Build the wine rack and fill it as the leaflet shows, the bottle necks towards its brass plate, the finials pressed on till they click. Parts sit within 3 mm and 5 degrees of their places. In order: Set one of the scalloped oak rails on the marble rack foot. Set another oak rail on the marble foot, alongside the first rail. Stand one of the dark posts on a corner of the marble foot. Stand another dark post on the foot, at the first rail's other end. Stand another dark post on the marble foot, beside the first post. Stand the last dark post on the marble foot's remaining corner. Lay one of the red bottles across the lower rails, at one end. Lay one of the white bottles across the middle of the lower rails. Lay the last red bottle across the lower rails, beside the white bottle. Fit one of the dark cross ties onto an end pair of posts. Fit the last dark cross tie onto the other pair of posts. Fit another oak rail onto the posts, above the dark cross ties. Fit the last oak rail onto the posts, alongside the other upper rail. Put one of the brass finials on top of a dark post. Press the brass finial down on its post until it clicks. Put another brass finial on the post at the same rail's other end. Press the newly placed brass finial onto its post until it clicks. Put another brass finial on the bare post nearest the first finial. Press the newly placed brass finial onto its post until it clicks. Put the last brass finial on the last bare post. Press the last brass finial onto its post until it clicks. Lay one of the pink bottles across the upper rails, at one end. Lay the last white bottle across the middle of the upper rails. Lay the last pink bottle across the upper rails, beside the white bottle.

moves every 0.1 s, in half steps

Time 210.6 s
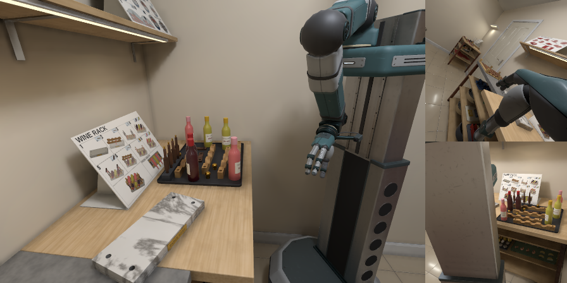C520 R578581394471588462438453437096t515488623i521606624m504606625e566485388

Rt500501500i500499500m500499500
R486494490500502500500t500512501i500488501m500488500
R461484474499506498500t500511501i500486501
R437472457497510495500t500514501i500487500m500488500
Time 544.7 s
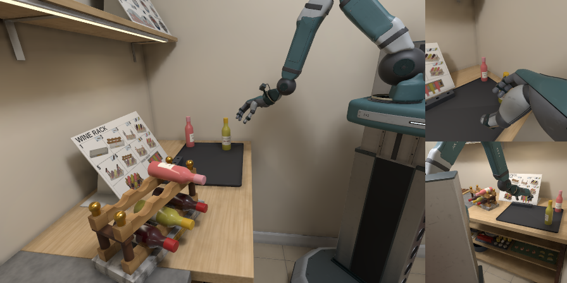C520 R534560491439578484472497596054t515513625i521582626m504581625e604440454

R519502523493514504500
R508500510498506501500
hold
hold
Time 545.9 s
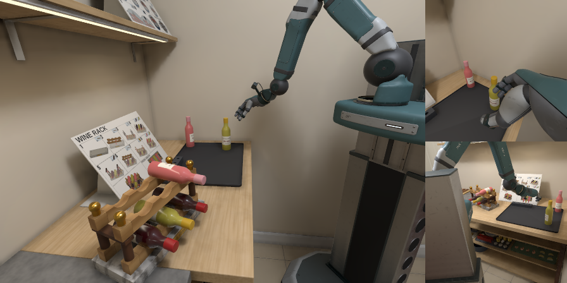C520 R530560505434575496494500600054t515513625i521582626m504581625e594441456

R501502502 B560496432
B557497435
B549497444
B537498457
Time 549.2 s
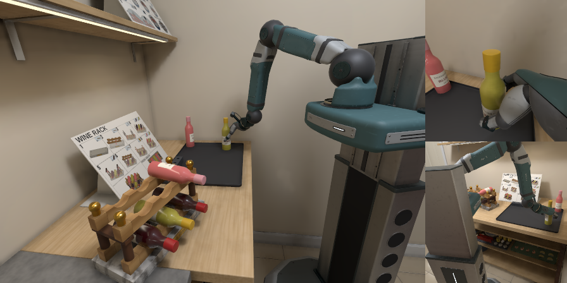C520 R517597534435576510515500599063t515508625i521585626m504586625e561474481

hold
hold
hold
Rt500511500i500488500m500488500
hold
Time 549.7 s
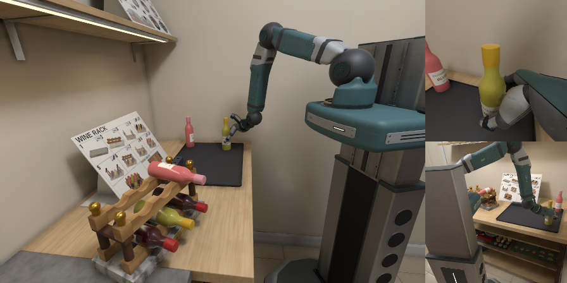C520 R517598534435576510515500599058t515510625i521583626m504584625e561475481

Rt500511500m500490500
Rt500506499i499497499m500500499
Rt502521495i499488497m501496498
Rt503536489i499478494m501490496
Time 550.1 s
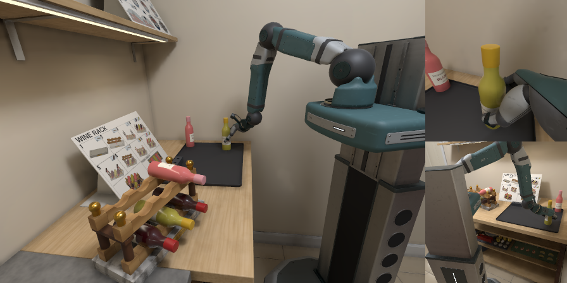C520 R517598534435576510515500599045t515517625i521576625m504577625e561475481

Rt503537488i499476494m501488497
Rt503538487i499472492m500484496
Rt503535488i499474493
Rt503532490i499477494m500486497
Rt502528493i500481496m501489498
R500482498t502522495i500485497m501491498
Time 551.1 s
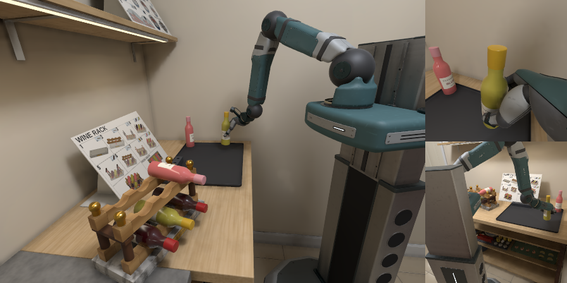C520 R515587529438578508509496600044t514517624i521575625m504576626e562465476

R469464428513470483500t502520496i500488498m501492498
R468476426513468483500t502521496
R468480424515468483500t502523495i500487497
R468480424515468483500i499486497m500492498
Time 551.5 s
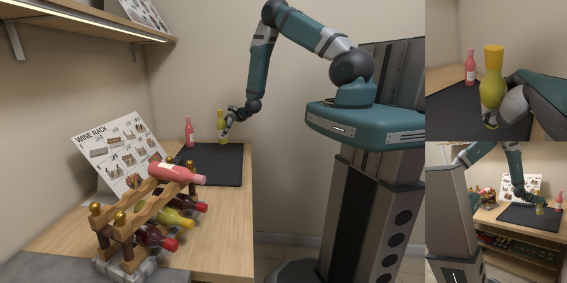C520 R510581514447585504486487598043t514517624i522575625m504576626e559457468

R468478424514468485500
R468480424514468485500t503523495
R468480426514466485500
R468480426516466486500
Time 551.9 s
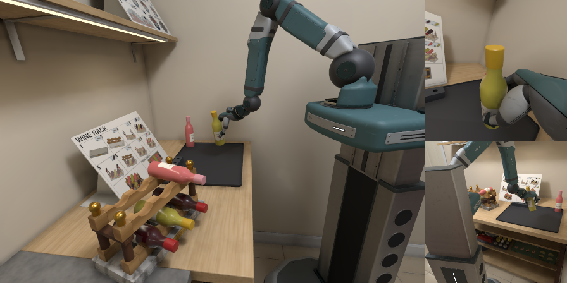C520 R504578499456590502461479590043t515517624i521574625m504575626e556452459

R469480426516468488500
R471480427516468488500
R471480427516468488500
R471482427517466490500
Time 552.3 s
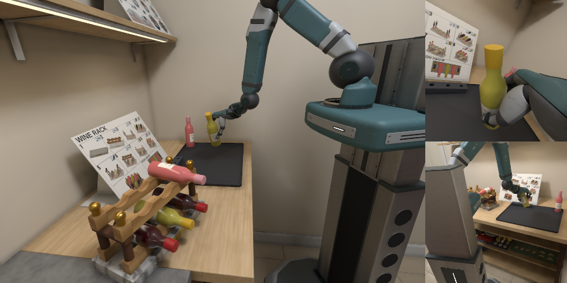C520 R499574484465594504439474575043t515517624i521574625m504575625e554447451

R469482428517466490500
R471482427517468490500
R473480427517468490500
R473482427517468492500
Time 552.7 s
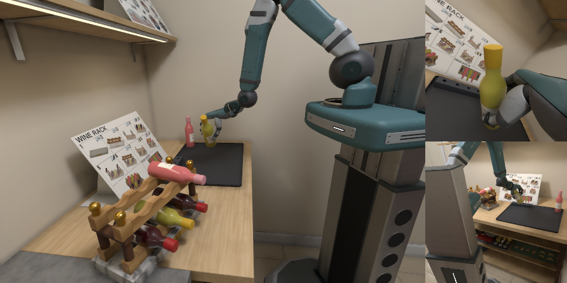C520 R493571470471595509421471554043t515517624i521574625m504575625e553444442

R473482427517466492500
R473482427518466492500
R473480429518466492500
R473482429518468494500
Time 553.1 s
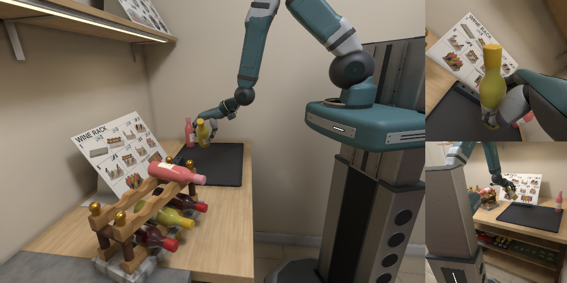C520 R488567456474595515409470529043t516517624i521574625m504575625e553441434

R475482428518468494500
R475482428518466494500
R475482428519466497500
R475482428519468497500t500523495
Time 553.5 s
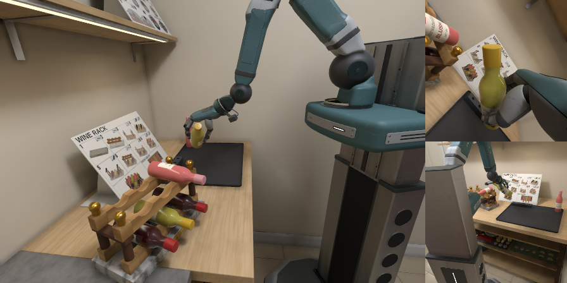C520 R482564442473594522404472502043t516517624i521574625m504575625e553439426

R476482426519468497500
R476482426519468497500
R476482426519468499500
R476482426519468499500
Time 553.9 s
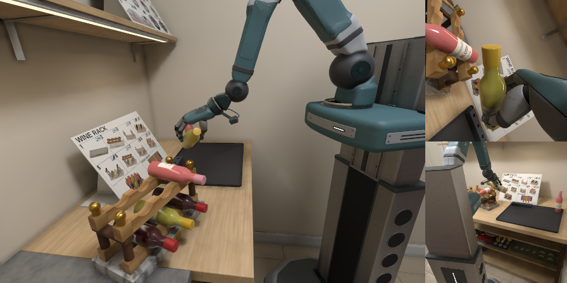C520 R477560428469591529406476476043t515517624i521574625m504575625e554437420

R478482426521468499500
R478482424520468501500
R476482424520468501500
R476484424520468501500
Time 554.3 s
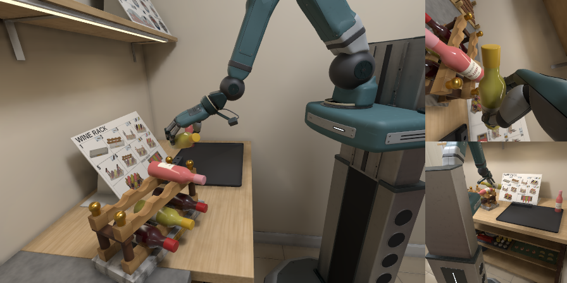C520 R471557413462586535415481451043t515517624i521574625m504575625e555437413

R476484424522468502500
R479482422522468504500
R479480422522468504500
R479482422522468504500
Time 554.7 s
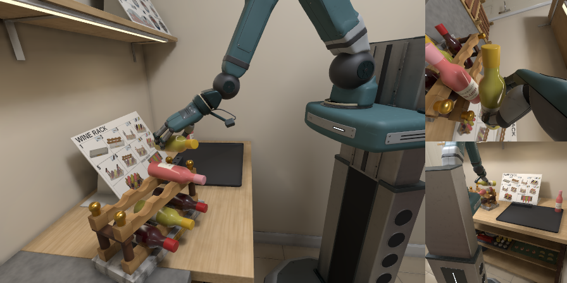C520 R466553398452579538429490430043t515517624i521575625m504575625e555437407

R477482422521468505500
R477486422521470505500
R477494420521470505500
R480518427519472505500
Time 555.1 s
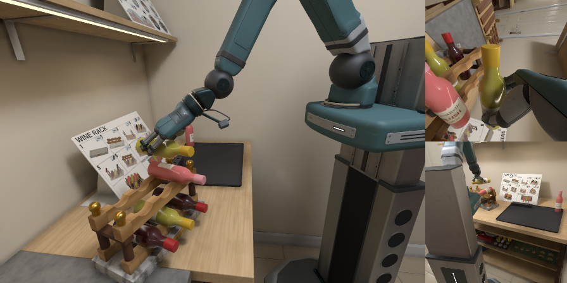C520 R460551382440571538447501415043t515517624i521575625m504575625e554439401

R482554440515478506500
R490572460509486504500
R497566481506492501500
R502542492
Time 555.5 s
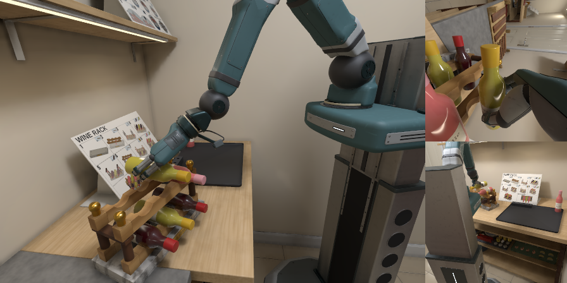C520 R457563374434566536457507410043t515517624i521575625m504575625e545448396

R505518497
hold
hold
R500518502498502501500
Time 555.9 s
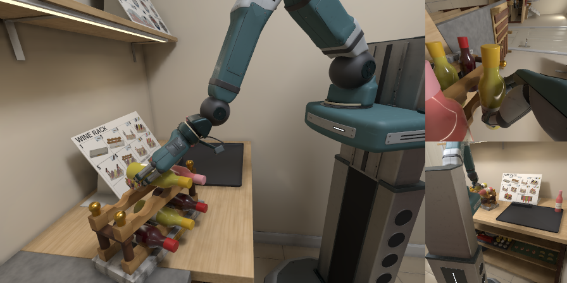C520 R457566373434566536458507410043t515517624i521575625m504575625e543449395

R500536502
R501540502
R502528500
R502514500
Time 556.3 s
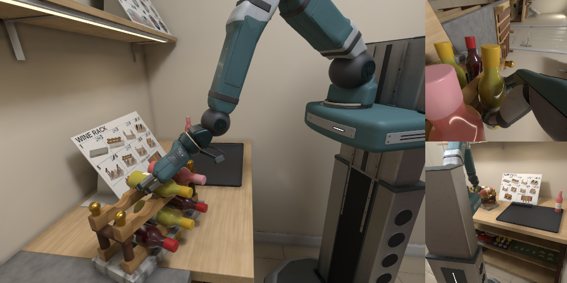C520 R457573374434566536457506410043t515517624i521575625m504575625e539455394

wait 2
R502502500t500517497i500490498m501494498
Rt500506499i500497499m500498499
Rt500499500i500501500m500501500
Rt500497500i500503500m500503500
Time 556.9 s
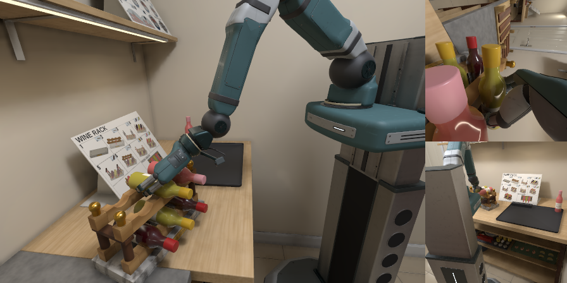C520 R457574374434566536457506410046t515515624i521576625m504577625e539455394

Rt500495500i500504500m500505500
Rm500504500
Rt500498500i500503500
hold
Rt500501500
hold
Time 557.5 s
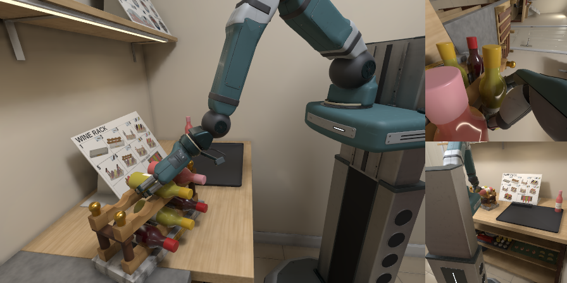C520 R457574374434566536457506410054t515512624i521581625m504581625e539455394

hold
R498470500
R500440502
R502430517496506499500
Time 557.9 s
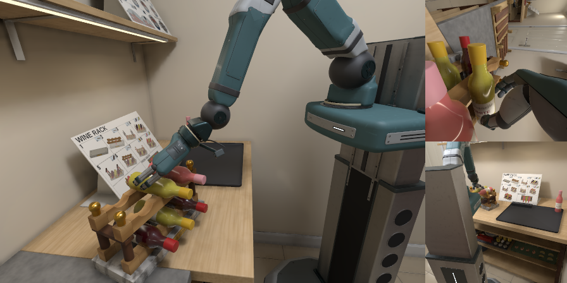C520 R457566374434566536457506410054t515512624i521581625m504581625e542451395

R501440537490514498500m501500500
R498464557483522496500
R496486571479528495500
R498498578479532495500
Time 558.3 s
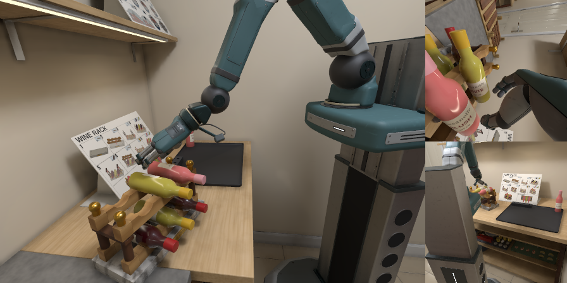C520 R457560386443572538442497419054t515512624i521581625m504581625e547445401

R500498581478532496500
R500498581478532496500
R500498581478532496500
R497498582478532498500
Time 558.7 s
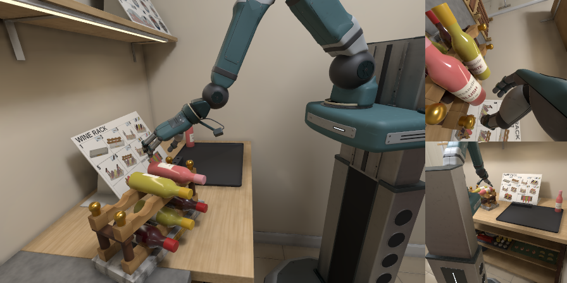C520 R458560402453580537424486436054t515512624i521581625m504581625e547443408

R499498582478532498500
R500498581477532500500
R500498581477532500500
R500498581477532500500
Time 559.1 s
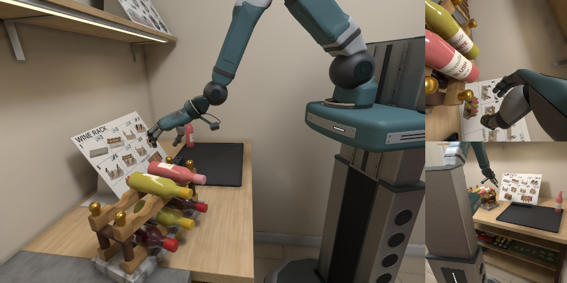C520 R458560418462586533412477459054t515512624i521581625m504581625e547443415

R501498583477532500500
R501498583479532503500
R502498581479532503500
R502498581479532503500
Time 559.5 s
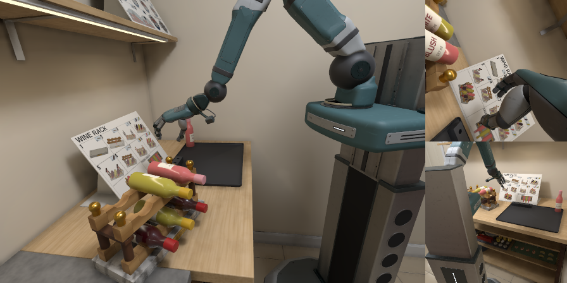C520 R459559435467591527406471485054t515512624i521581625m504581625e547443422

R501498583478532505500
R501500583478532505500
R503500583478532505500
R503498583480532507500
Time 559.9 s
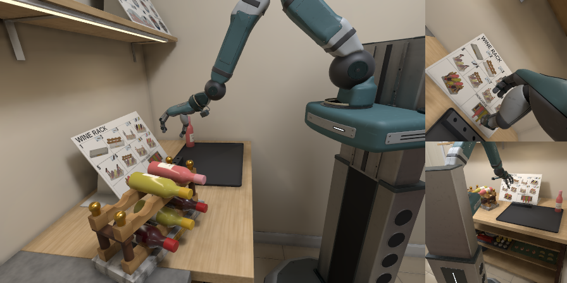C520 R459559451470593519406467512054t515512624i521581625m504581625e547444429

R504498582480532507500
R503498583479530509500
R505500584479532509500
R505500584479532509500
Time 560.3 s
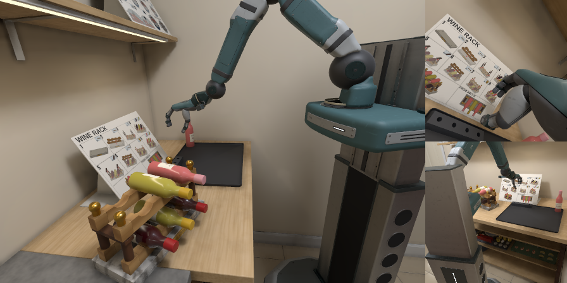C520 R460559468467594511414465538054t515512624i521581625m504581625e548446436

R505500584479530509500
R505500584479530511500
R505500586479530511500
R504498588481530512500
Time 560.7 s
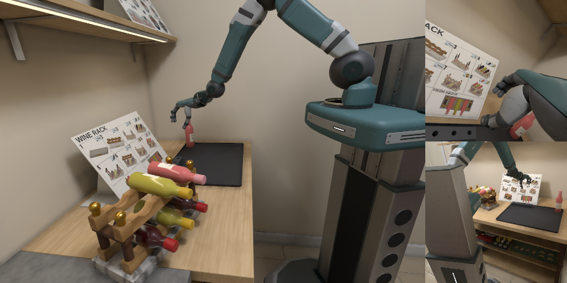C520 R461559485461592504428467561054t515512624i521581625m504581625e548448443

R506500588480530513500
R509500587480530513500
R507500586480530513500
R507500586480530515500
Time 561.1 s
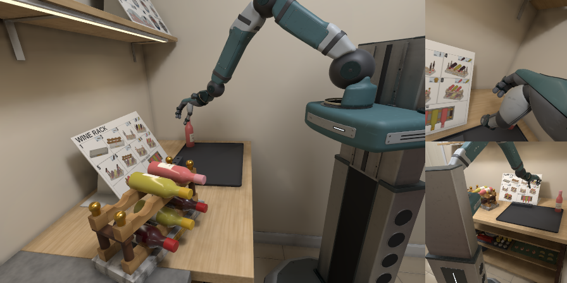C520 R461559502453588499447472580054t515512624i521581625m504581625e549452450

R506500588480530515500
R508502591480530515500
R508500591481530516500
R510500589481528518500
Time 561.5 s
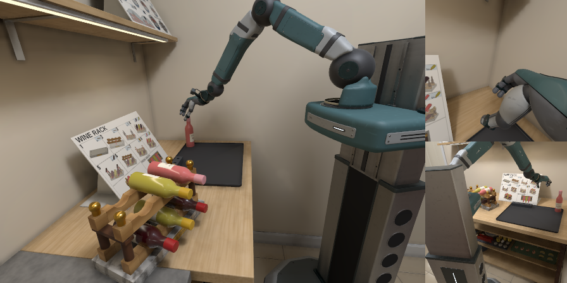C520 R462559520442582498468480593054t515512624i521581625m504581625e549457458

R508500589481528518500
R507502593481528518500
R507502593480528520500
R509502593482528520500
